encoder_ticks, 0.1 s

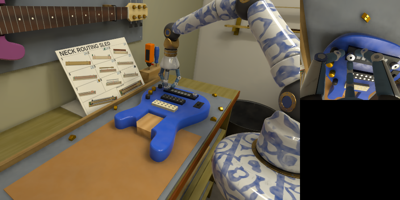R joints 48 49 37 78 -31 63 -172, 559 -243 83, 1 0 -100, -97 26 -1, 30, tips 0 -23 146, 20 11 147, -20 11 147. Torso joints 593. Base. Camera 139 558 459, 49 -75 -45, -83 -56 3
2597,2605,2472,2936,1697,2761,92,30,0,-23,146,20,11,147,-20,11,147,593,0,0,2048

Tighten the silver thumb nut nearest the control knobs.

2606,2611,2485,2939,1684,2761,101,30,0,-23,146,19,11,147,-20,12,147,594,0,0,2048
